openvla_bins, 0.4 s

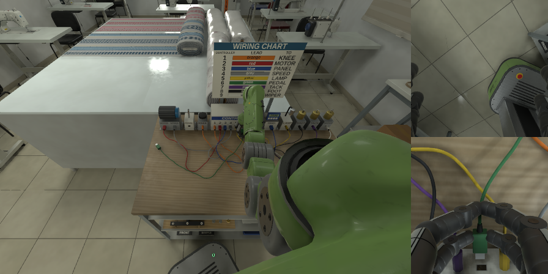R 212 -18 896, -1 68 73, -100 1 -3, 0, tips 18 -3 146, 18 6 146, -18 14 146, -18 -14 146. L -566 522 468, 0 65 76, 61 -60 51, 126, tips 18 74 147, 18 -74 147, -18 -74 147, -18 74 147. Base. Head -30 50. Camera 721, 0 -64 -76

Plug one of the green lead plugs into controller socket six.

128 127 129 128 128 128 1 128 128 128 128 128 128 128 128 128 128 128 128 128 128 128 128 128 128 255 128 128 128 128 128 128 128 128 128 128 128 128 128 128 128 128 128
